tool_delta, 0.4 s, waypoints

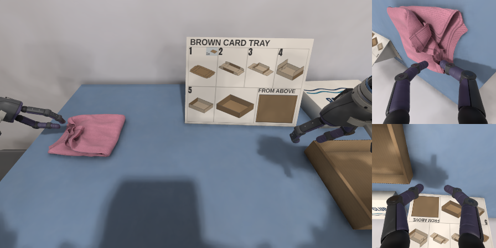R 301 303 251, 0 97 26, -100 0 -1, 43, tips 0 -30 146, 0 30 147. L -431 382 383, 61 73 29, -78 63 6, 23, tips 0 20 146, 0 -20 147. Base. Head 0 45. Camera 1244, 0 71 70, 100 0 0

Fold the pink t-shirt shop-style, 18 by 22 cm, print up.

R500500500t500500500i500500500 L497496473491503503499t500500500i500500500 B500500500
